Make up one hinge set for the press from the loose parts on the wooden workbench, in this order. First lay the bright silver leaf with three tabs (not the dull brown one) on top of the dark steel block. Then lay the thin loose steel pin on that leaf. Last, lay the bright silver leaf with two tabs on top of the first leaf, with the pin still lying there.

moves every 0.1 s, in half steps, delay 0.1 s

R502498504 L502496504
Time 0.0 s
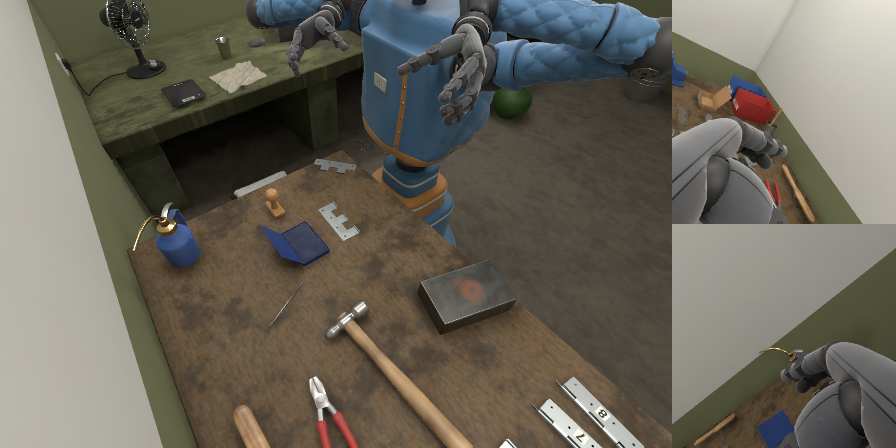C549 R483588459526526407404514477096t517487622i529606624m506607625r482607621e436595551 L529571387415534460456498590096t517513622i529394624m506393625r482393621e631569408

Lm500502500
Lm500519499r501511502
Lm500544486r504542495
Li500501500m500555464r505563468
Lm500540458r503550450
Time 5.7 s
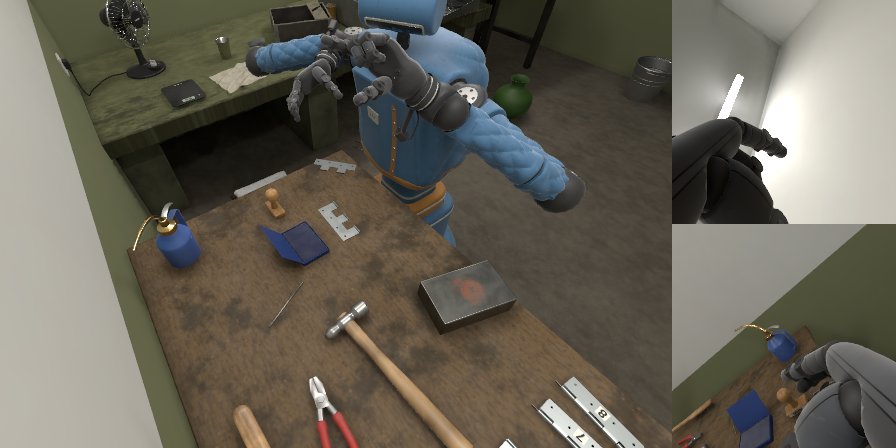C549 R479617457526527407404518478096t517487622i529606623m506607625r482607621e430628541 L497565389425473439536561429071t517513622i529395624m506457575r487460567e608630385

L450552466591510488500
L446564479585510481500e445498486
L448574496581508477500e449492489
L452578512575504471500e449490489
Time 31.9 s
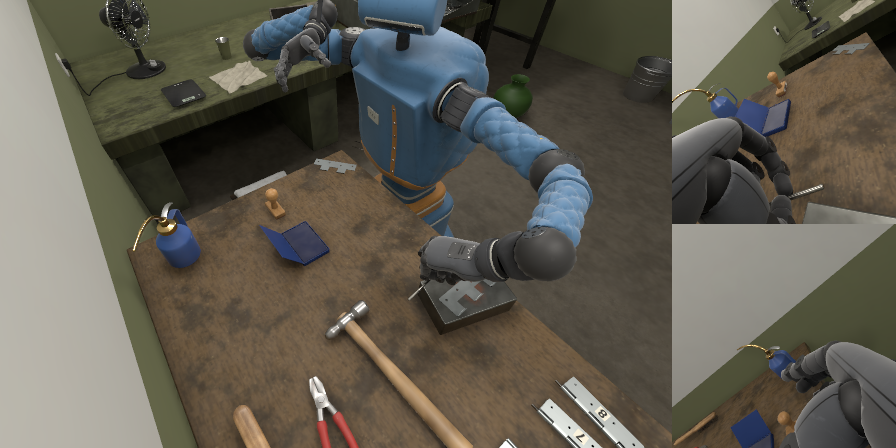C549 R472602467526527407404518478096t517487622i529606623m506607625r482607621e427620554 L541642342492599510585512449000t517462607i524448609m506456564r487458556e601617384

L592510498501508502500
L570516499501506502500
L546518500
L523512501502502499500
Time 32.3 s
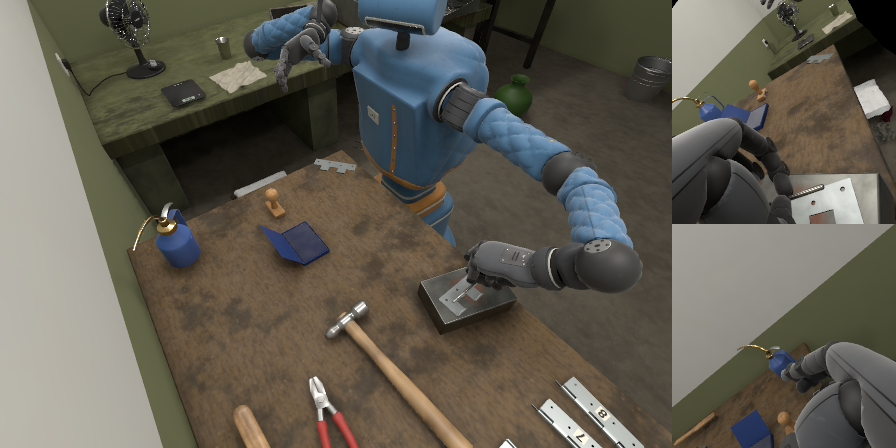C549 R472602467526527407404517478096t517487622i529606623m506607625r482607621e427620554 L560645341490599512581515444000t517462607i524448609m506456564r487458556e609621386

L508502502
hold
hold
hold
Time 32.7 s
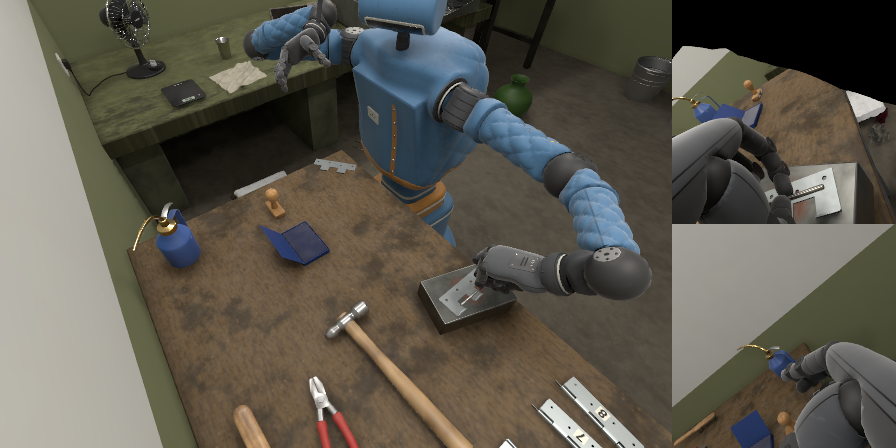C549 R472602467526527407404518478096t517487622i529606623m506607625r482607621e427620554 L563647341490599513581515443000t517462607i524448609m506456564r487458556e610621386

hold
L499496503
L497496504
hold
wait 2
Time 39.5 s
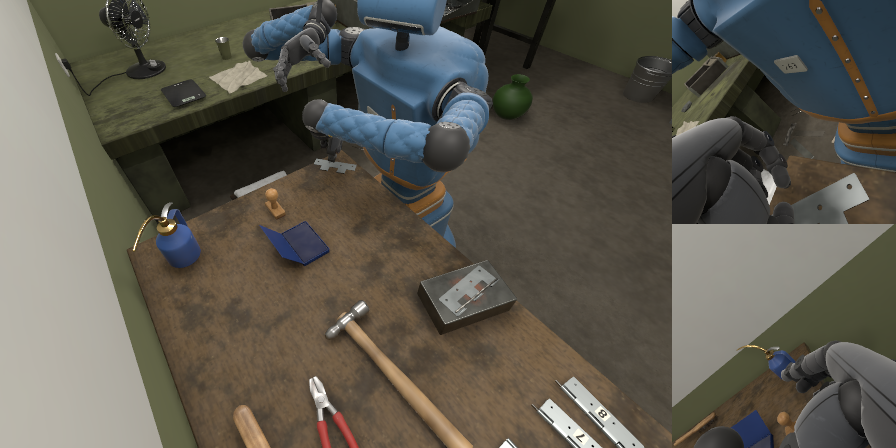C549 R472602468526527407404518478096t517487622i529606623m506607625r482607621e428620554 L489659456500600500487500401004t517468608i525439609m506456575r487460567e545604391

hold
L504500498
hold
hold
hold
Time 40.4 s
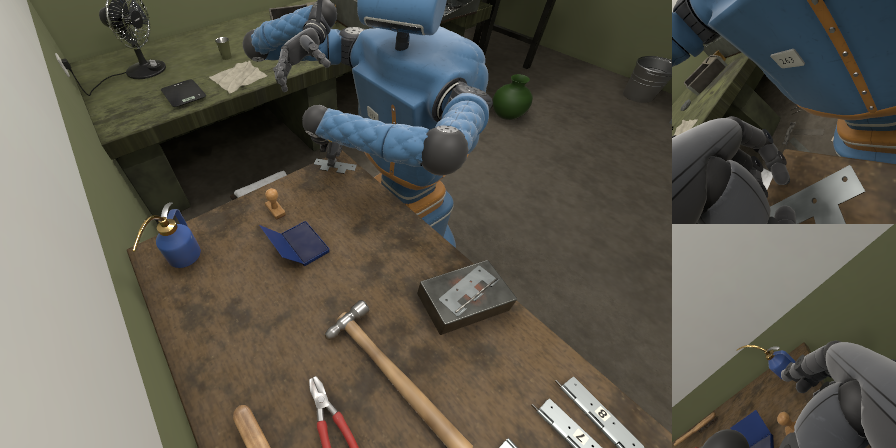C549 R472602468526527407404518478096t517487622i529606623m506607625r482607621e427620554 L489663455500600500487500401012t517473608i526434609m506456575r487460567e545606390

L500514500t500503499
L501512502t500501499e495500503
L501508502e498498501
L503504501
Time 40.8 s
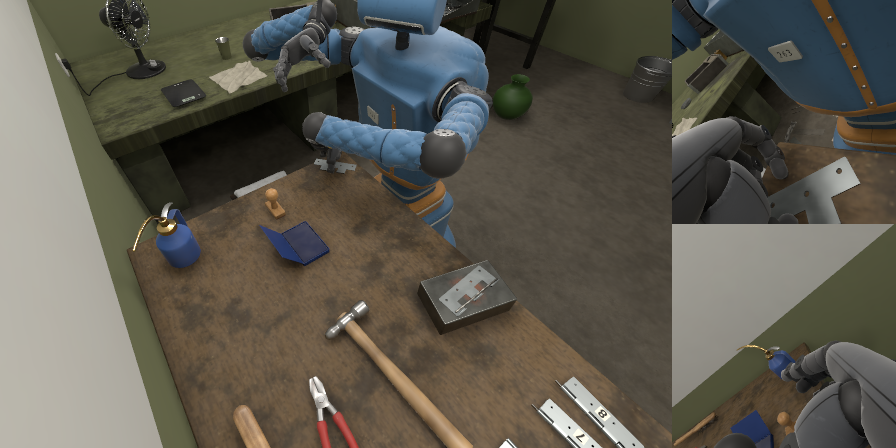C549 R472602467526527407404518478096t517487622i529606623m506607625r482607621e428620554 L488667455501600501488501401019t517478608i526430609m506456575r487460567e544608390

L502504499
hold
hold
L501500502
L503502501498500501500
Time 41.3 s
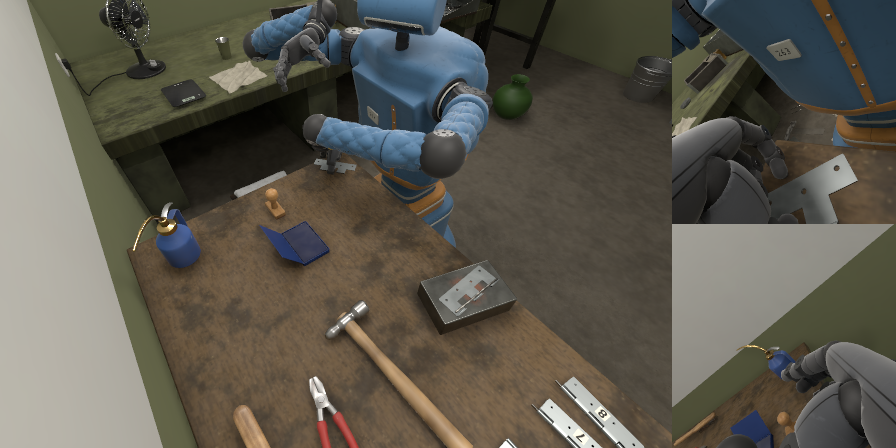C549 R472602468526527407404518478096t517487622i529606623m506607625r482607621e427620554 L488668455500600501488501401019t517478607i526430609m506456575r487460567e544608390

L503504501
L503508501
L503498501
Li500499501
Li500499501
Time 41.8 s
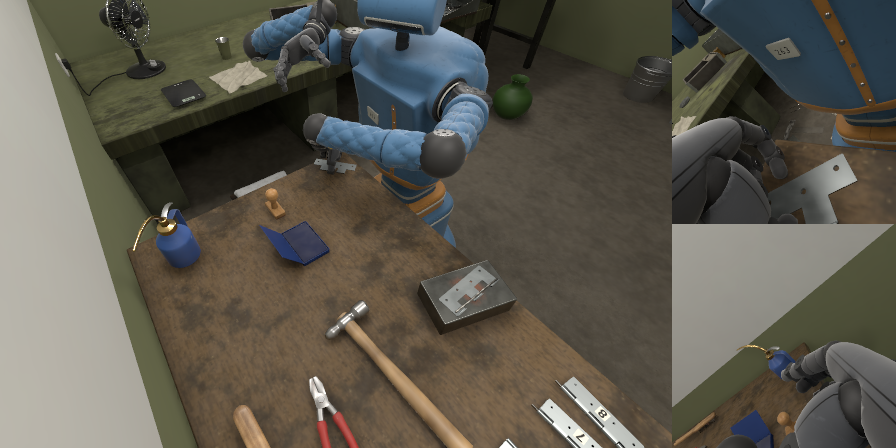C549 R472602467526527407404518478096t517487622i529606623m506607625r482607621e427620554 L488668455500600500488500401019t517478607i526430609m506456575r487460567e544608390

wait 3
Lt500498500i500502501
Lt500495500i499505500
hold
Li499505500
L501500502t500498500i499505500
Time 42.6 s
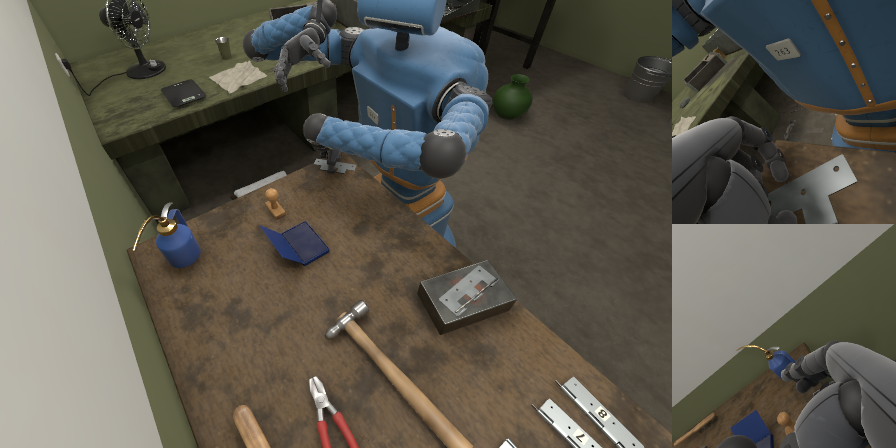C549 R472602468526527407404518478096t517487622i529606623m506607625r482607621e427620554 L489668455500600500488500401013t517474607i526434609m506456575r487460567e544608390

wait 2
Li500502499
Lt501496499i500505498m500500497r500500497
Lt501494498i499507497
Lm500500497r500500497
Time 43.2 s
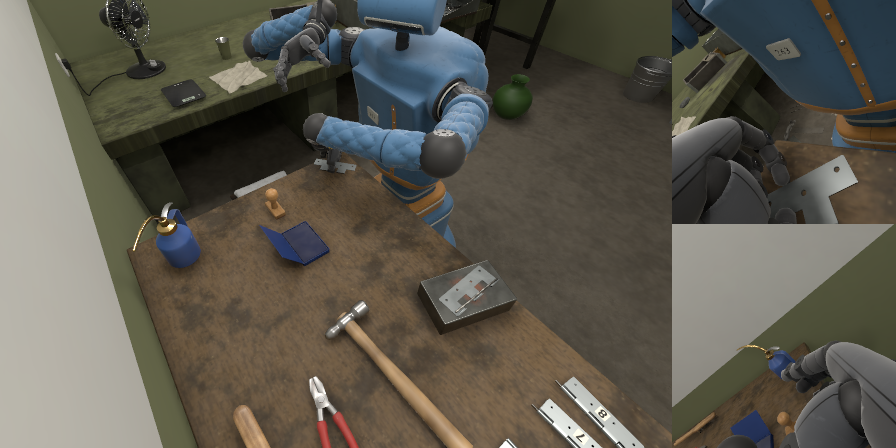C549 R472602468526527407404518478096t517487622i529606623m506607625r482607621e427620554 L489668455500600500488500401010t517473608i525437609m506456573r487460565e544608390

Lt501492497i499509496m500500497r500500497
Lm500500497r500500497
Lm500500497r500500497
hold
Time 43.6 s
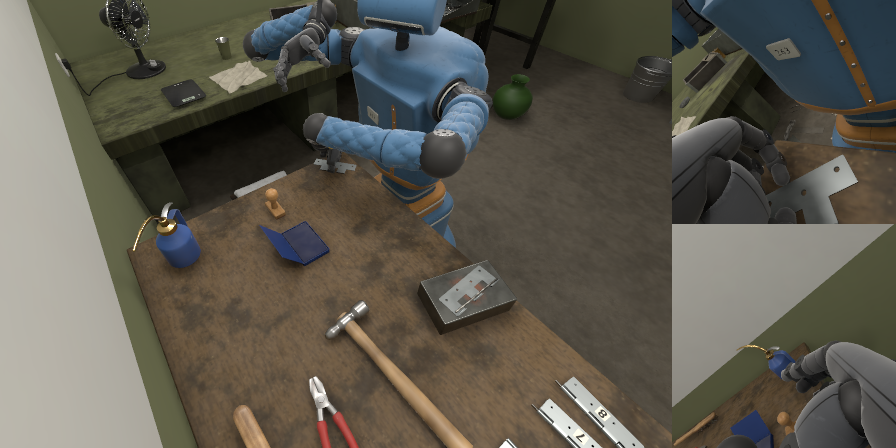C549 R472602468526527407404518478096t517487622i529606623m506607625r482607621e427620554 L489668455500600500488500401010t517473608i525437609m506456569r487460561e544608390

Lm500500497r500499497
L502492499
L505480497m500500497r500499498
L510464490499498503500
L515452478498496501500m500499498r500499499
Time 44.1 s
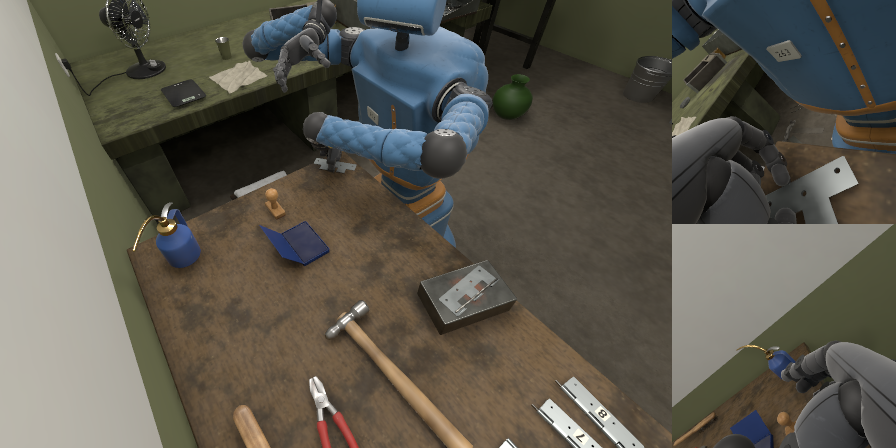C549 R472602467526527407404518478096t517487622i529606623m506607625r482607621e427620554 L489666454500600500488500401010t517473608i525437609m506456566r487459558e545607390

L527446458499490498500e549482485
L538446439499486498500e571486480
L546452425499484498500e580492480
L550460419499480498500e587502480
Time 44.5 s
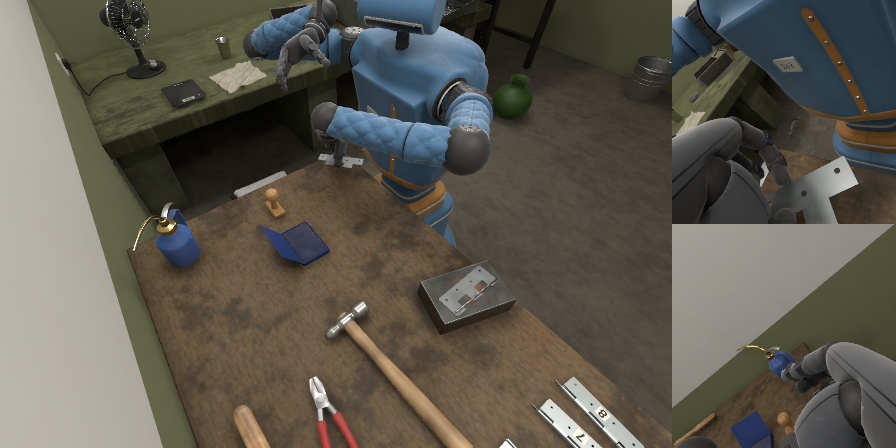C549 R472602468526527407404517478096t517487622i529606623m506607625r482607621e428620554 L494655445500600499495499400010t517473608i525437609m506455564r487458557e556604387

L552464415497478499500e585506486
L553470413496478497500e583512490
L553476413496478497500e576518493
L553480413497478499500e573522497
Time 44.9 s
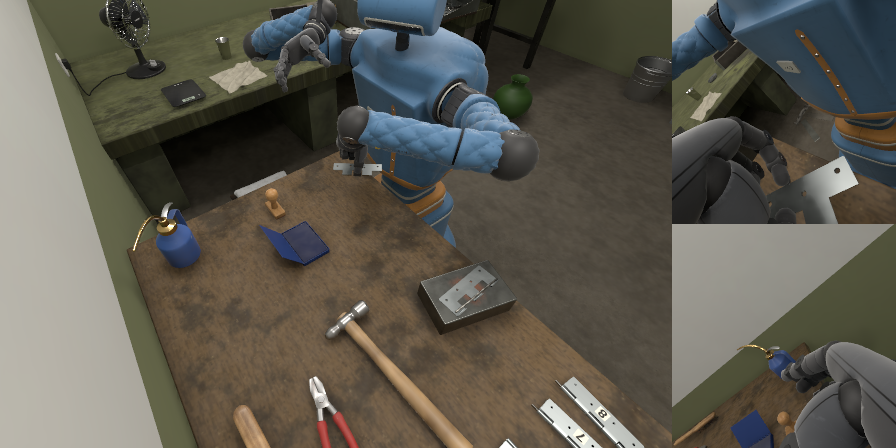C549 R472602467526527407404518478096t517487622i529606623m506607625r482607621e427620554 L505648426501600498511498401010t517473608i525437609m506455564r487458557e577605383

L553482413497476499500e569520502
L552484411496476497500
L552486411495476498500
L553488413495474498500
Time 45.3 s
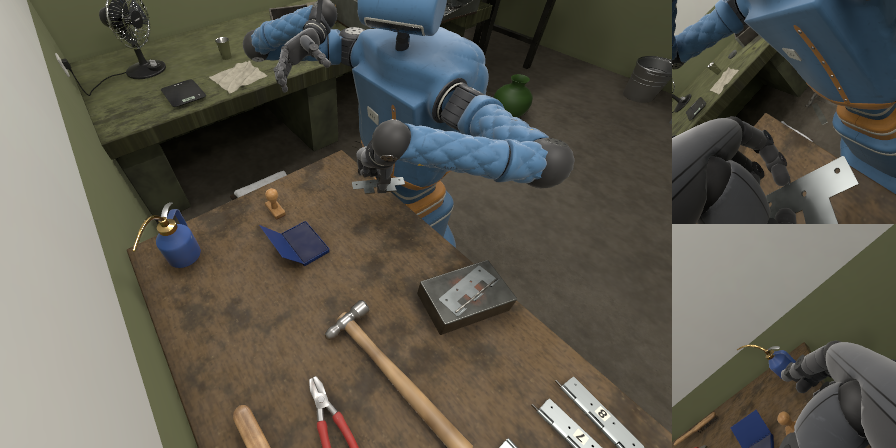C549 R472602467526527407404518478096t517487622i529606623m506607625r482607621e427620554 L517644406502600497529496404010t517473608i525437609m506455564r487458557e593610383

L552490411496474497500
L552490411496476497500
L552494411495476498500e527510508
L552494411495476498500e525506509
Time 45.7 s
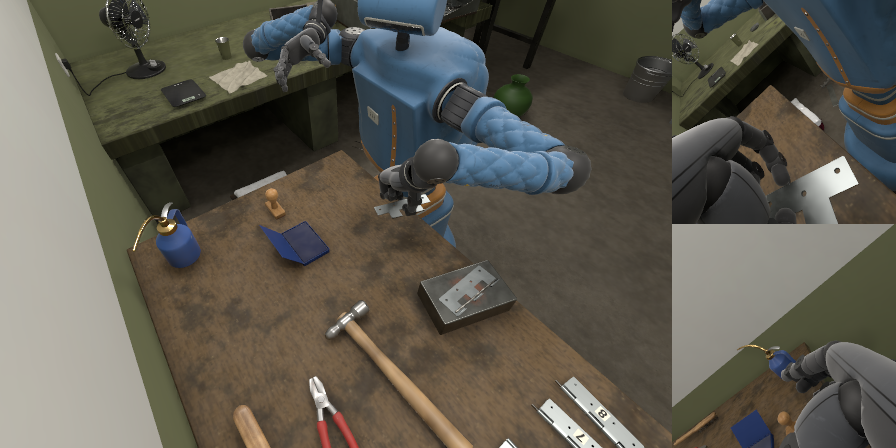C549 R472602467526527407404518478096t517487622i529606623m506607625r482607621e427620554 L529643386503600495546494412010t517473608i525437609m506455564r487458557e604616385

L552496411495478498500
L552498411495478498500
L552500411496480500500
L553502413496482500500
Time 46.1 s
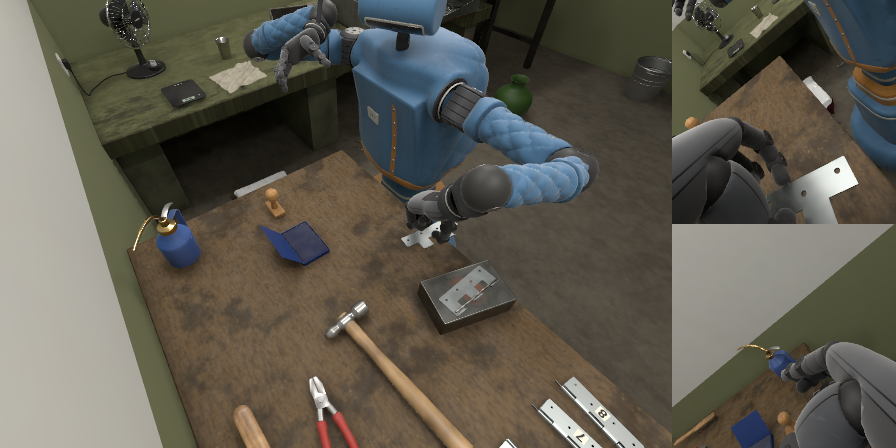C549 R472602467526527407404518478096t517487622i529606623m506607625r482607621e427620554 L540643366505600494561492421010t517473608i525437609m506455564r487458557e609618386

L547506418496482497500
L542508425496484497500
L532510445495490498500
L521514464496494500500
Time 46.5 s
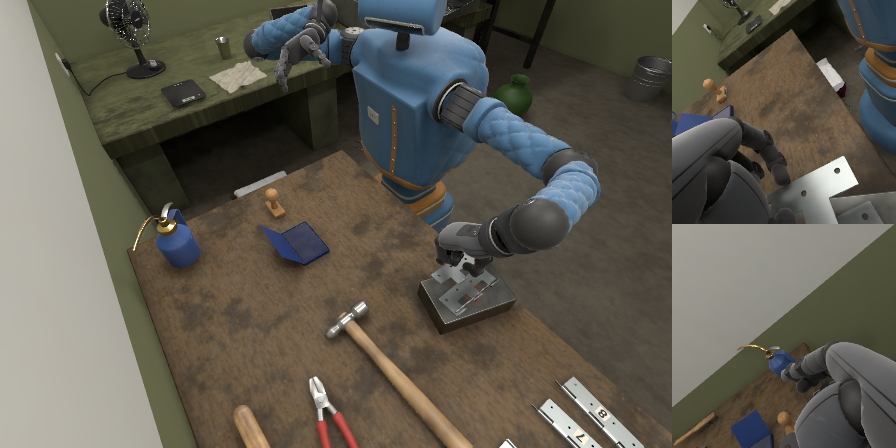C549 R472602467526527407404518478096t517487622i529606623m506607625r482607621e427620554 L551645347506600493571491430010t517473608i525437609m506455564r487458557e608619386

L510508481
hold
hold
hold
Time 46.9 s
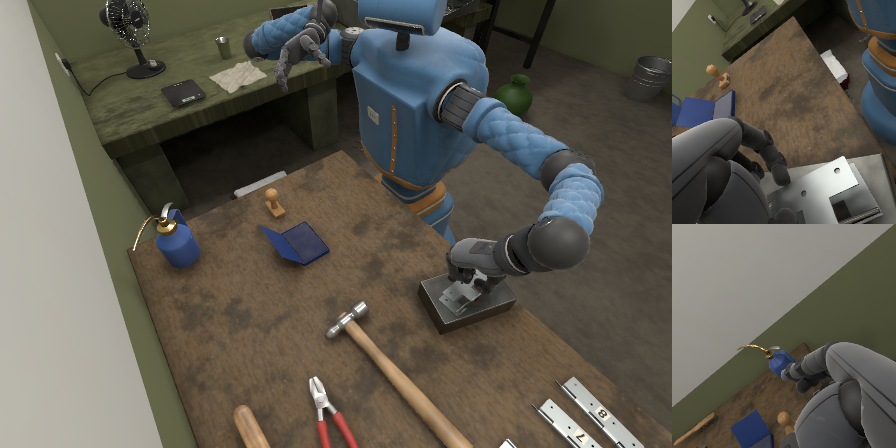C549 R472602467526527407404518478096t517487622i529606623m506607625r482607621e427620554 L554647342506600492573491432010t517473608i525437609m506455564r487458557e607619385

hold
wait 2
L500494504
hold
hold
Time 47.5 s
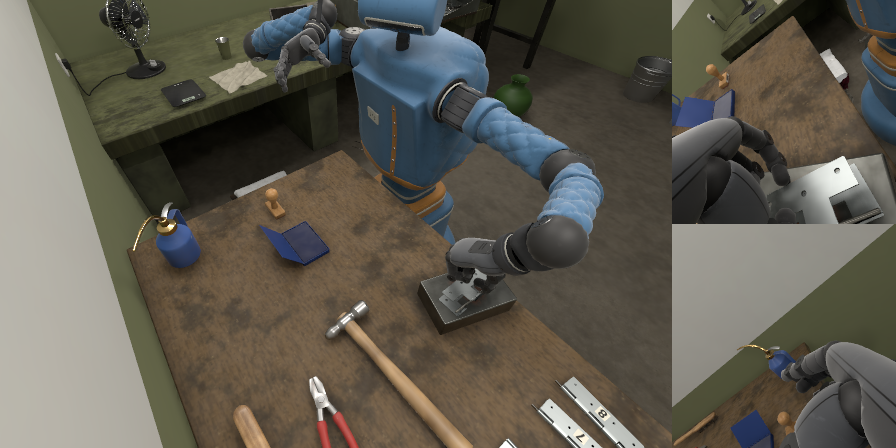C549 R472602467526527407404518478096t517487622i529606623m506607625r482607621e427620554 L554647342506599492573490432010t517473608i525437609m506455564r487458557e607619385

hold
L502510504499500498500
L503524505
L503526505
L502520504502500499500
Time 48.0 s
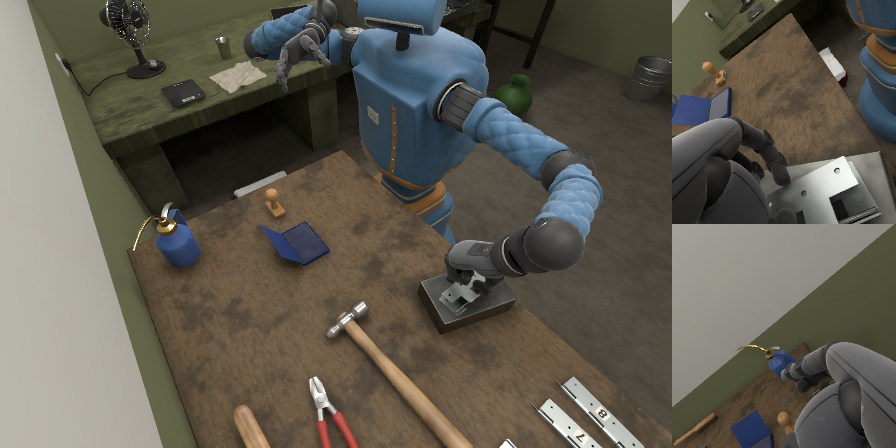C549 R472602467526527407404518478096t517487622i529606623m506607625r482607621e427620554 L554650342507599491573489433010t517473608i525437609m506455564r487458557e608620386

L500512504
L500506504
L500502504
hold
